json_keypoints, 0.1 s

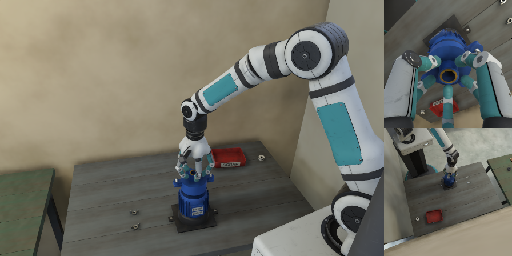R 531 193 216, 0 1 -100, 98 -21 -1, 48, tips 0 -32 146, 30 -10 146, 19 26 146, -19 26 146, -30 -10 146. Base. Camera -203 558 890, 77 -37 -52, -43 -90 1
{"arm": {"points": [531.7, 192.1, 336.2, 498.1, 199.7, 216.4, 564.4, 185.8, 216.1], "thumb": [0.0, -32.1, 146.3], "index": [30.4, -9.7, 146.3], "middle": [18.5, 25.7, 146.4], "ring": [-18.8, 25.8, 146.3], "little": [-29.6, -9.6, 146.1]}, "base": [0.0, 0.0, 0.000]}

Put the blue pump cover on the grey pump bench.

{"arm": {"points": [531.5, 192.3, 324.2, 502.0, 199.1, 204.3, 560.3, 186.8, 204.1], "thumb": [0.0, -27.9, 147.1], "index": [26.1, -8.7, 147.0], "middle": [16.4, 22.6, 147.2], "ring": [-16.7, 22.5, 147.1], "little": [-26.4, -8.5, 146.9]}, "base": [0.1, 0.1, 0.000]}
